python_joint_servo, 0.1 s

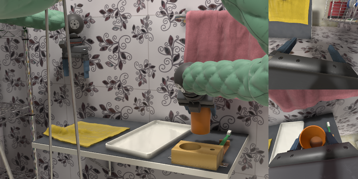R joints 19 41 -58 107 -4 -50 60, 693 -146 116, 74 17 -65, 22 -97 0, 67. L joints 39 60 -60 100 64 -78 36, 692 437 198, 0 0 -100, 0 100 0, 110. Torso joints 945. Camera -339 -650 410, 78 59 -19, 60 -80 -3
right.servo_j([0.329, 0.709, -1.011, 1.875, -0.074, -0.869, 1.039])
right.gripper.move(0.067)
left.servo_j([0.679, 1.048, -1.045, 1.747, 1.115, -1.370, 0.630])
left.gripper.move(0.110)
torso.move(0.945)

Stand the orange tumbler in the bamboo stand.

right.servo_j([0.260, 0.777, -1.007, 1.986, -0.119, -0.884, 1.066])
right.gripper.move(0.064)
left.servo_j([0.680, 1.047, -1.045, 1.747, 1.115, -1.371, 0.629])
